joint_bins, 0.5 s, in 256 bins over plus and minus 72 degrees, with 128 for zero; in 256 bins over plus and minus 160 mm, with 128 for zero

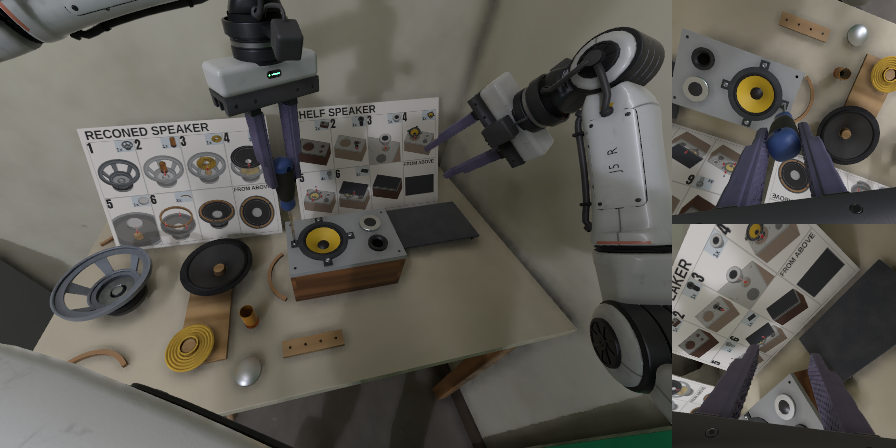R joints 63 3 -19 72 -136 96 55, 652 -34 251, 37 51 -78, -27 -74 -62, 57. L joints 115 44 -95 97 -71 100 -69, 454 218 290, 0 0 -100, -84 54 0, 33. Torso joints 366. Base. Head 18 46. Camera 146 25 536, 66 22 -72, 31 -95 0

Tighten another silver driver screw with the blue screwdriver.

128 128 128 128 128 128 128 113 132 120 129 128 133 128 158 2 128 128 128 128 128 128
